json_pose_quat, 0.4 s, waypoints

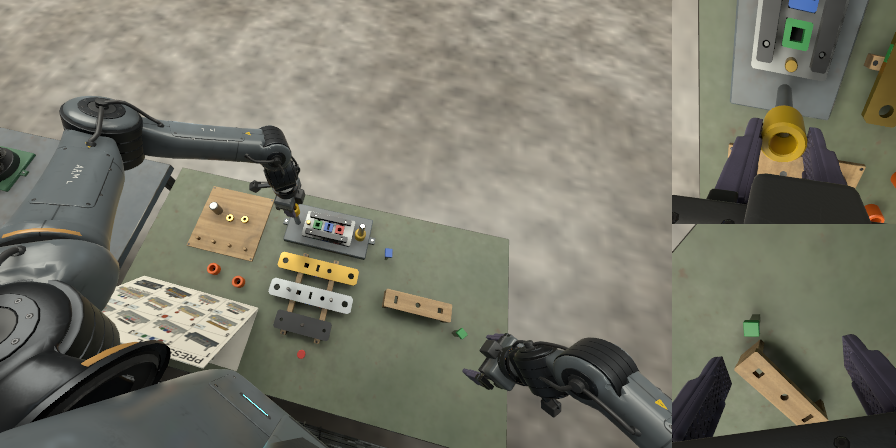R 350 -300 212, 0 0 -100, -98 18 0, 94. L 431 347 152, 0 0 -100, -94 -35 0, 37. Base. Camera 207 31 939, 30 20 -93, 56 -83 0
{"right": {"position": [0.350, -0.300, 0.212], "rotation": [0.002, -0.642, 0.767, 0.000], "gripper": 0.094}, "left": {"position": [0.431, 0.347, 0.152], "rotation": [0.001, -0.821, 0.571, 0.001], "gripper": 0.037}, "base": [0.000, 0.000, 0.000]}

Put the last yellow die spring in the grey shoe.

{"left": {"position": [0.431, 0.347, 0.083], "rotation": [0.002, -0.821, 0.571, 0.000], "gripper": 0.027}}
